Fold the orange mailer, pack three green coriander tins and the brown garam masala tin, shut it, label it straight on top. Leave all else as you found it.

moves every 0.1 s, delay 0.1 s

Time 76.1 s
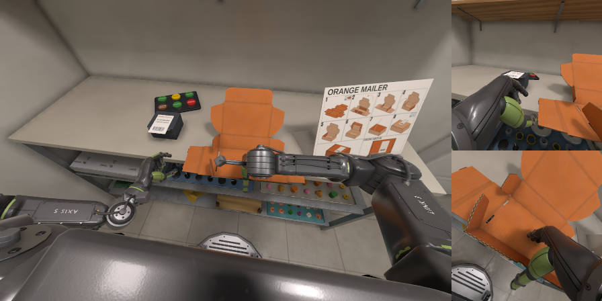C554 R514633315497598482510518598096t515488623i521606624m504604625r487607622l472604602e590583292 L443625327556557560539546420028t515483625i515423625m506457574r490460566l479461560e367566266 E508554

hold
R501504499m500507500
R501507499
R501510499
R501512499m501508500
R501513499m501509500 L501500501
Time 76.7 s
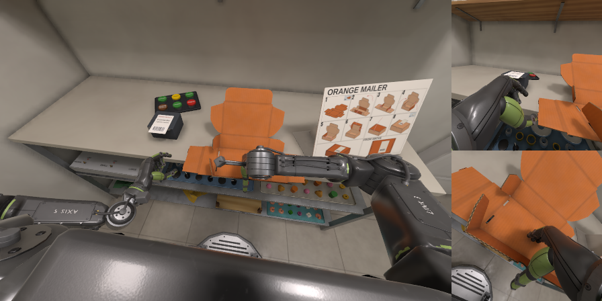C553 R514633316498599484510516598096t515488623i521606624m503604625r487607622l472604602e590583292 L443625327556557560539546420028t515483625i515423625m506457574r490460566l479461560e367567267 E508554

R502513499m501510500
R502514498m502511500
R502514498m502512500
R502515498m502513500
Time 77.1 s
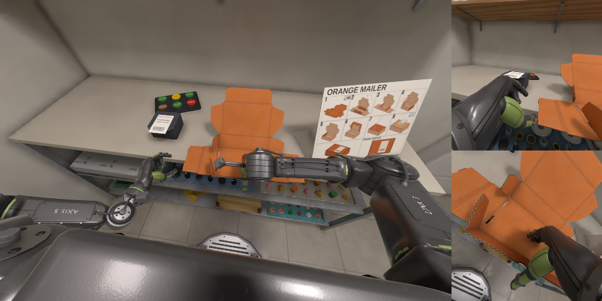C553 R514634316498599487510514599096t515488623i521606624m503603625r487607622l472604602e590584292 L443625327556557560539546420028t515483625i515423625m506457574r490460566l479461560e367567267 E508554

Rm502514500
Rm502515499
R502515499
Rm502516499
Rm502517499
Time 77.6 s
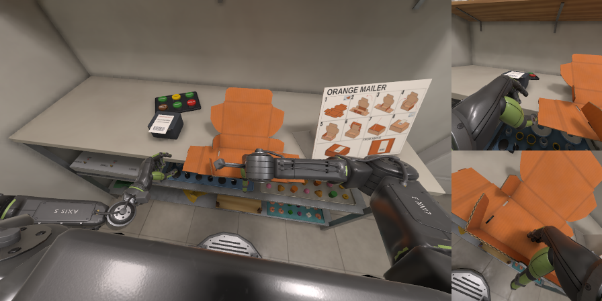C553 R514634317498599488510513599096t515488623i521606624m504603625r487607622l472604602e590584292 L443625327556557560539546420028t515483625i515423625m506457574r490460566l479461560e367567267 E508554

hold
Rt501500500m501510500
Rt502507502
Rt501513503
Rt500513503
Rt500513502
Rt501513502m501507501
